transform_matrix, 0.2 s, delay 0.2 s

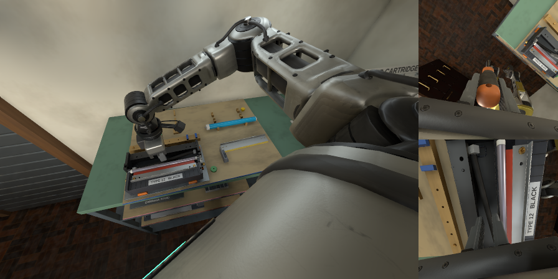R 413 -77 78, 0 0 -100, -96 28 0, 16. L 336 249 370, 0 0 -100, 0 -100 0, 33. Base. Head -38 51. Camera 100 -46 498, 50 -38 -78, -61 -79 0
right matrix: -0.278 -0.960 0.001 0.413 -0.960 0.278 0.001 -0.077 -0.001 -0.001 -1.000 0.078; gripper: 0.016
left matrix: 1.000 0.005 -0.003 0.336 0.005 -1.000 0.003 0.249 -0.003 -0.003 -1.000 0.370; gripper: 0.033
base: 0.000 0.000 0.000
head: -0.656 0.894

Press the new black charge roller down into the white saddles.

right matrix: -0.270 -0.963 0.001 0.412 -0.963 0.270 0.001 -0.078 -0.001 -0.001 -1.000 0.071
left matrix: 1.000 0.005 -0.003 0.336 0.005 -1.000 0.003 0.249 -0.003 -0.003 -1.000 0.371; gripper: 0.000
